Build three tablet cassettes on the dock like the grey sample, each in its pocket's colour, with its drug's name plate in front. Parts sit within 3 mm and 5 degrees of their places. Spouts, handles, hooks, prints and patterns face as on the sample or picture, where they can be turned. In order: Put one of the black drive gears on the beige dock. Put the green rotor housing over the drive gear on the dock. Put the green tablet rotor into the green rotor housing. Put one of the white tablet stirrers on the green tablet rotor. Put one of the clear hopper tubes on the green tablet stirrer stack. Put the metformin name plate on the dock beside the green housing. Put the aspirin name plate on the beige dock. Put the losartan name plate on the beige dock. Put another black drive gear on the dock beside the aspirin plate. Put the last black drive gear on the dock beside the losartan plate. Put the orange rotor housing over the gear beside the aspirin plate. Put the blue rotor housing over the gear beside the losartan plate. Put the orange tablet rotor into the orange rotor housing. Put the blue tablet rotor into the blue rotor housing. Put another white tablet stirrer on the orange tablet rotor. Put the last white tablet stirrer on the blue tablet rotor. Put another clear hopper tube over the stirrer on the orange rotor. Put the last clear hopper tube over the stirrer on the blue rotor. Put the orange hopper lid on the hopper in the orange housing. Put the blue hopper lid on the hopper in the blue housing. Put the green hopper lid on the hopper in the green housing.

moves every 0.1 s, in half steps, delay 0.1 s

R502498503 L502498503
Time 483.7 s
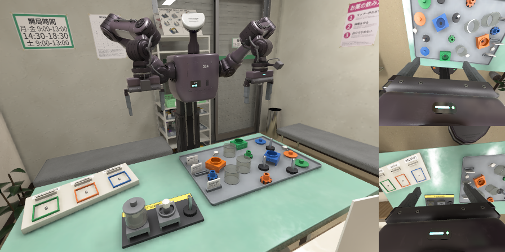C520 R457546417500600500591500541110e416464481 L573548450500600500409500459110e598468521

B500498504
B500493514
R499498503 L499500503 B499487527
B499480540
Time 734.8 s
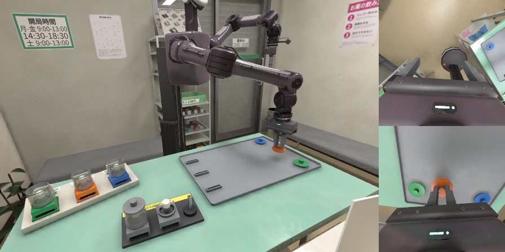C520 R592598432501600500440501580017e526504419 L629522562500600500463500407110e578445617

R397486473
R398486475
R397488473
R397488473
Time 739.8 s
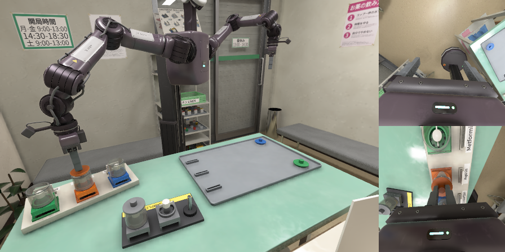C520 R404581379501600501440500580017e423474443 L629522561500600500463500407110e579444616

R499494503502500496500
R499496503502500496500
R499500503502500496500
R498502504501500497500
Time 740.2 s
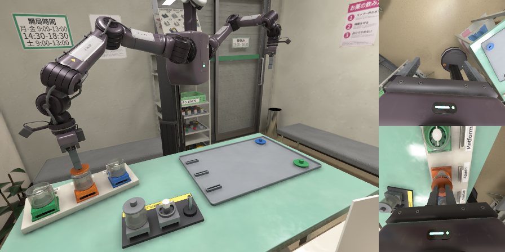C520 R404580380504600503440500580017e424474441 L629522562500600500463500407110e579444616

hold
hold
hold
R499496503
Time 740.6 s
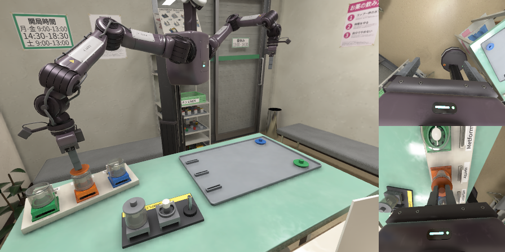C520 R403580380505600503440501580017e424475441 L629522562500600500463500407110e579444616

R500492500498500501500
R500492500498500504500
R499496503498500504500
R498498505498500504500
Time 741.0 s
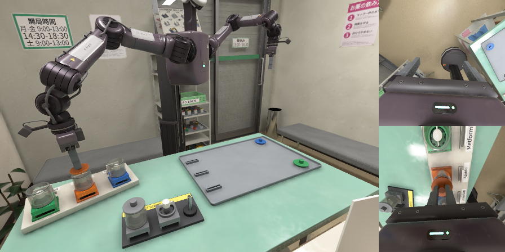C520 R404579379504600502440500580017e424474441 L629522562500600500463500407110e579444616

R499500503
R499504503498500504500
R501506502
hold
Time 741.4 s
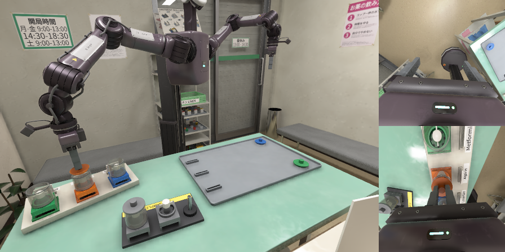C520 R404580380501600501440500580017e424473443 L629522562500600500463500407110e579444616

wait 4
R498498504
hold
R498498504
hold
hold
hold
R498502501498500501500
R498508501
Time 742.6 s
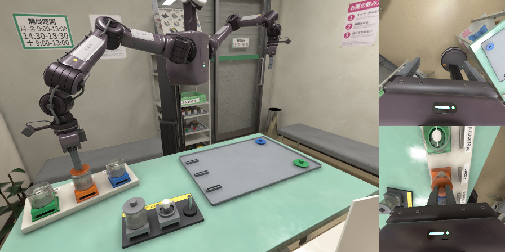C520 R403580380501600500440500580017e423474443 L629522562500600500463500407110e579444616

R499510503
R499508503
R499508503
R499510503
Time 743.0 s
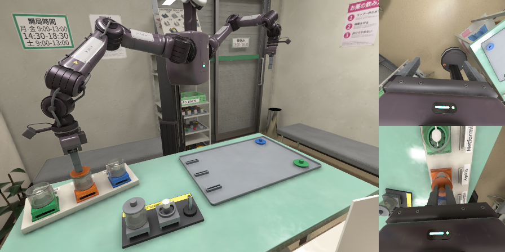C520 R403582380501600500440500580017e423475443 L629522562500600500463500407110e579444616

R499510503
R498512501
hold
hold
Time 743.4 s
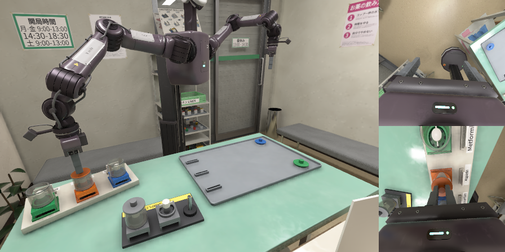C520 R403584380501600500440501580017e423476442 L629522562500600500463500407110e579444616

hold
R499512503
R499514503
hold
hold
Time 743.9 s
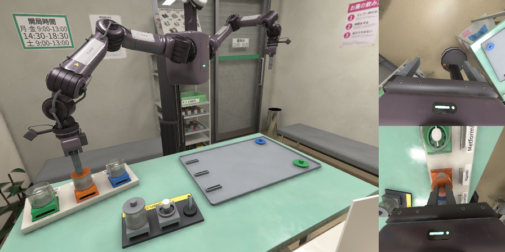C520 R403584380501600499440501580017e423476442 L629522562500600500463500407110e579444616

R498506501501500502515
R498500501
R499498503
R499498503
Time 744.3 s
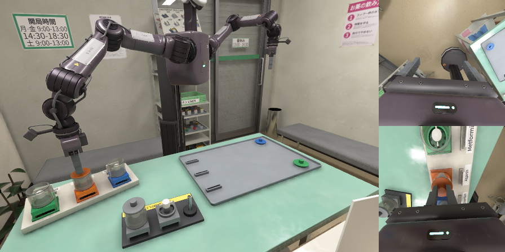C520 R403584379500600500440500580028e423475442 L629522561500600500463500407110e579444616

hold
R500494504
R500482504
R503470505
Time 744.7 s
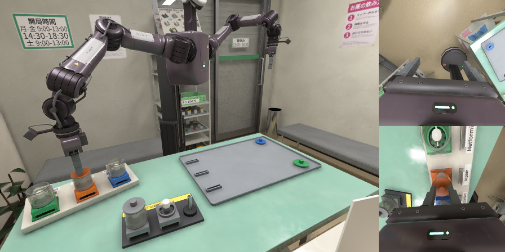C520 R403583380500600500440500580032e423475442 L629522562500600500463500407110e579444616

R528462516
R555462533e484474541
R580478544e483480547
R591496552e485490538
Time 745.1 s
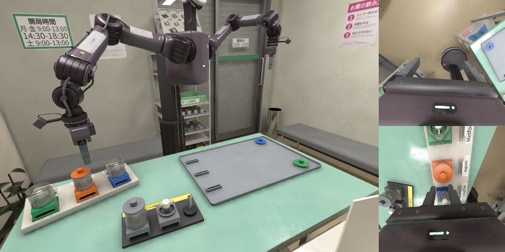C520 R412576384500600500440500580032e421470448 L629521561500600500463500407110e579444616

R594508552
R595512550
R597514549501500497500
R593512551
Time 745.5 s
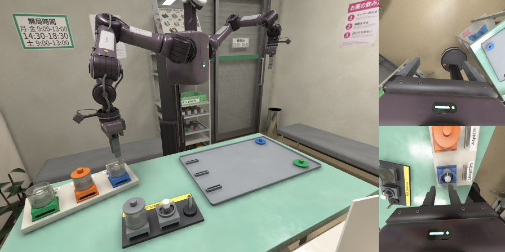C520 R433578395499600500440500580032e419468456 L629522562500600500463500407110e579444616

R593512551
R593512551e500516491
R595512550e500522484
R595510550e504520475
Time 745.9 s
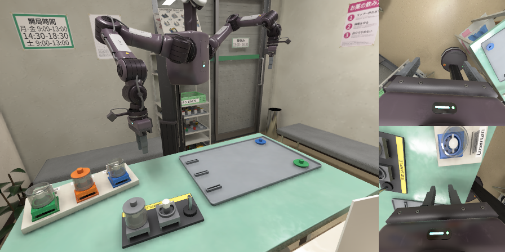C520 R457581407500600500440500580032e418471455 L629522562500600500463500407110e579444616

R593510551e512520464
R593512551e518522451
R593512551e525526440
R593512551e533530433
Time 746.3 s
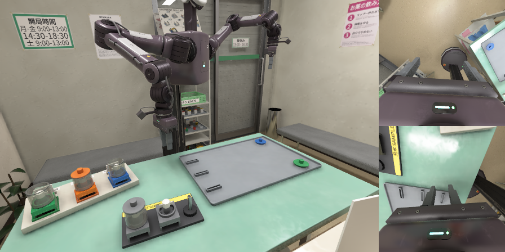C520 R476583416500600500440500580032e420474449 L629521562500600500463500407110e579444616

R593512551e546534423
R593512551e560536415
R595512550
R593512551
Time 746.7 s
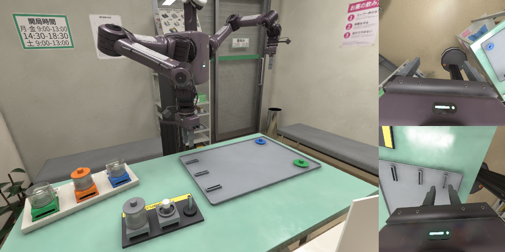C520 R499587428500600500440500580032e434483427 L629522562500600500463500407110e579444616

R596510551
R593510551
R593512551
R594512552
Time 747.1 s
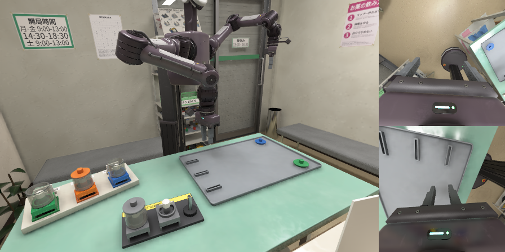C520 R521589439500600500440500580032e459491411 L629522562500600500463500407110e579444617

R593510551
R593510551e636524480
R594510552e635522495
R595510550e629524509
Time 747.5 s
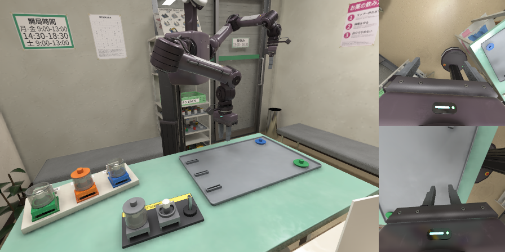C520 R539592448500600500440500580032e481496406 L629521562500600500463500407110e579444617

R591512552e619526520
R593510551e615516529
R593512551e613504537
R595510550e608496544
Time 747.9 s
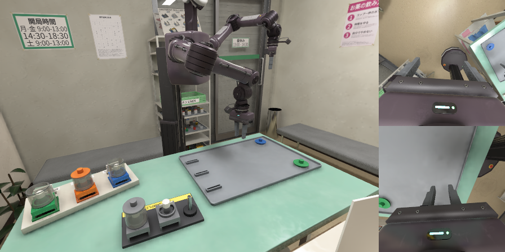C520 R563595461500600500440500580032e514501412 L629522562500600500463500407110e578444617

R594510548
R588510546
R577510542
R563508533
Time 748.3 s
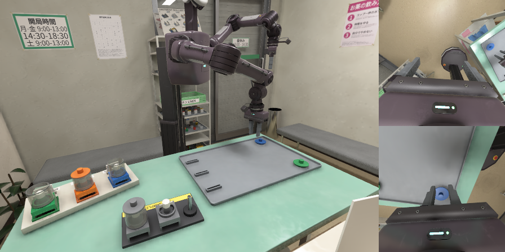C520 R583598471500600500440500580032e533503424 L629522562500600500463500407110e578444617

R542504525
R524502514
R509500504
hold
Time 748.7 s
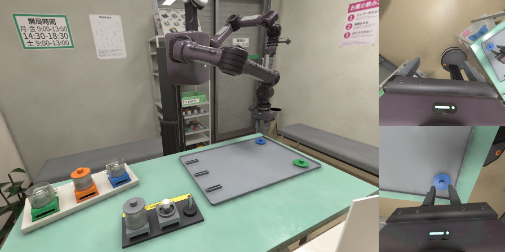C520 R590599474500600500440500580032e538504429 L629522562500600500463500407110e578444617

R497498499
hold
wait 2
R496500498
R497500495
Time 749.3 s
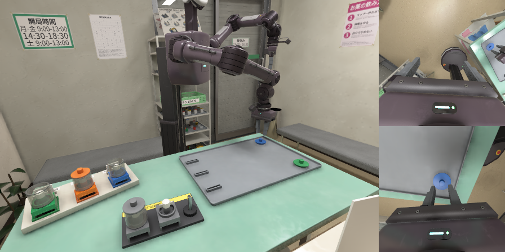C520 R590599474500600500440500580032e538504429 L629522562500600500463500407110e578444617

hold
hold
hold
R497512502
R496526505
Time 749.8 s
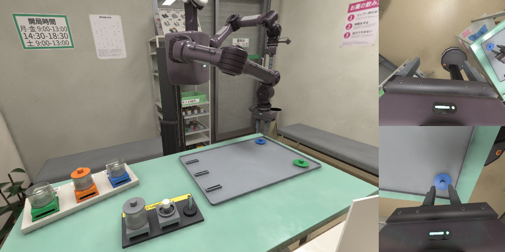C520 R590599474500600500440500580032e538504429 L629522562500600500463500407110e578444617

R495536503
R498538501
R497530499
R497518499
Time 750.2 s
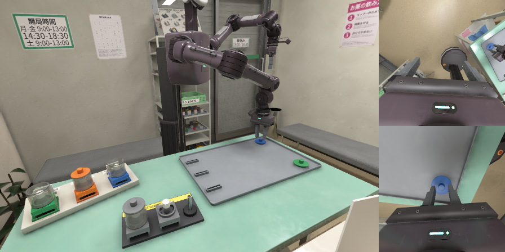C520 R590606475500600500440500580032e538507430 L629522562500600500463500407110e578444617

hold
hold
R498498501
hold
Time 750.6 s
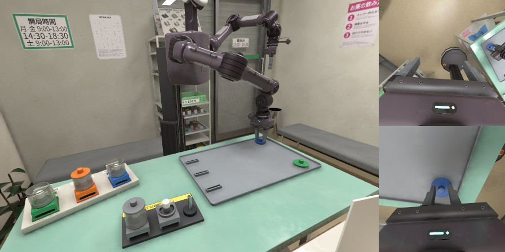C520 R590609475500600500440500580032e538509431 L629522562500600500463500407110e578444617

R497498499500500500477
R497498499
hold
hold
hold
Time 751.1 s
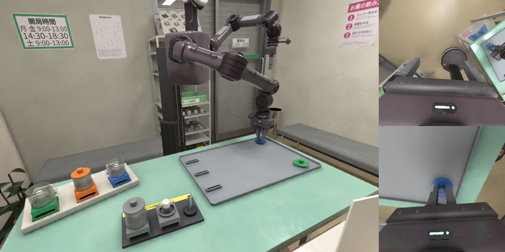C520 R590609475500600500440500580017e538509431 L629522562500600500463500407110e578444617

hold
R497496499
R495486498
R487472494e497482490
R465456483
R440448472
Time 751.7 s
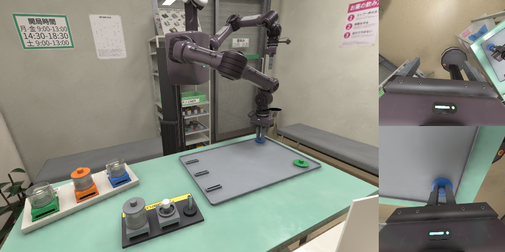C520 R589606474500600500440501580017e538507429 L629522562500600500463500407110e578444617

R419454463
R408466456
R404474453501500502500
R404480453
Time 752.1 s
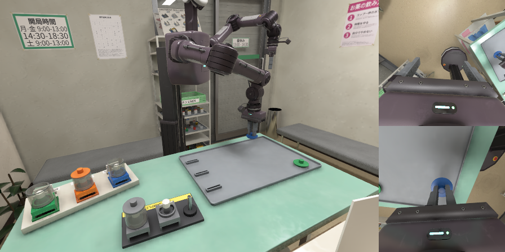C520 R573596467501600500440501580017e524502417 L629522562500600500463500407110e578444617

R405484455e408480460
R404486456
R404486456
R403488454
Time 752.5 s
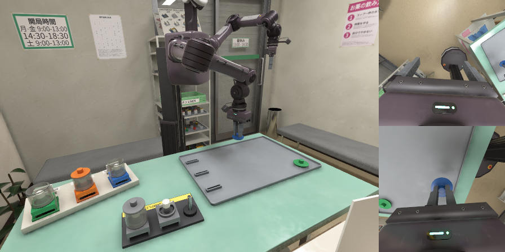C520 R552592456500600500440500580017e502498408 L629522562500600500463500407110e578444617

R403488454
R403488454
R404486456
R404486456
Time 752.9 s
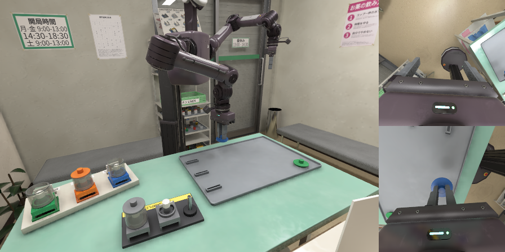C520 R528589445500600500440500580017e466493409 L629522562500600500463500407110e578444617

R404486456
R404486456
R405486455e381480582
R404486456
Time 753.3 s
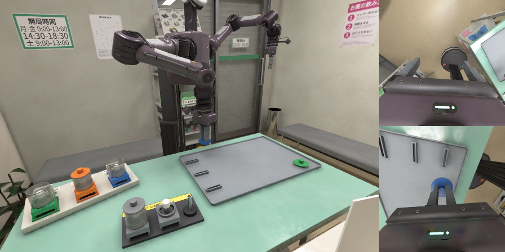C520 R510587436500600500440500580017e444488419 L629522562500600500463500407110e579444617

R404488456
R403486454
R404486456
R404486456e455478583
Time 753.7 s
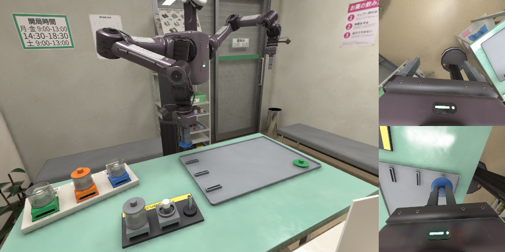C520 R486583424500600500440500580017e421480445 L629522562500600500463500407110e579444616

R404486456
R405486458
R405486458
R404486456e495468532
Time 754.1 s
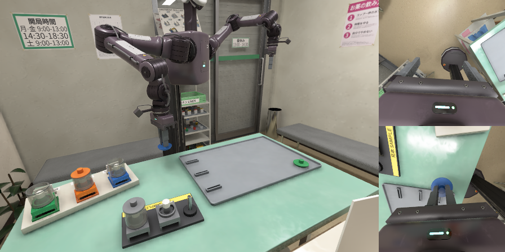C520 R465581415500600500440500580017e416475458 L629522562500600500463500407110e579444616

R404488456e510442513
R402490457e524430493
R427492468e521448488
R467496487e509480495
